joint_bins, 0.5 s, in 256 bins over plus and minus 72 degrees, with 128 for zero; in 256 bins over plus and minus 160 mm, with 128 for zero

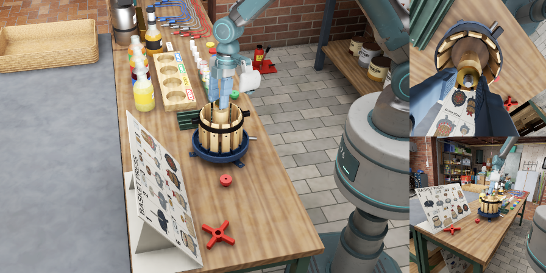R joints 23 34 105 16 42 -67, 543 -171 224, 7 17 -98, -52 85 11, 38. Torso joints 284. Camera 700 940 1034, -7 -76 -65, -100 9 -1

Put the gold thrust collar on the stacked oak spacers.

128 131 128 129 125 127 68 128
